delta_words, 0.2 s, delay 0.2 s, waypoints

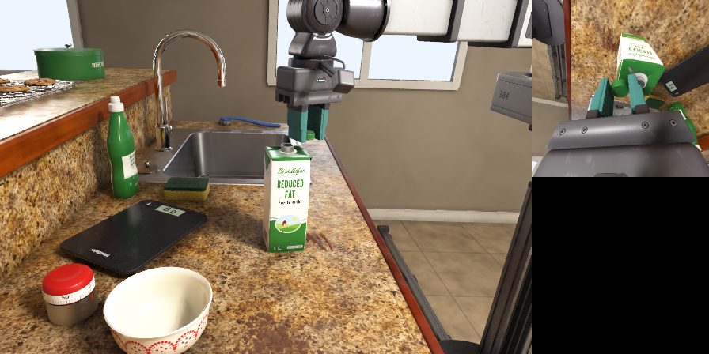R 71 157 604, 0 100 0, -86 0 -51, 26. Camera 1278, 1 37 93, 100 -2 0

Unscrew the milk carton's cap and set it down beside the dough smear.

R right 42 up 1 away 7 cw 47 close 26
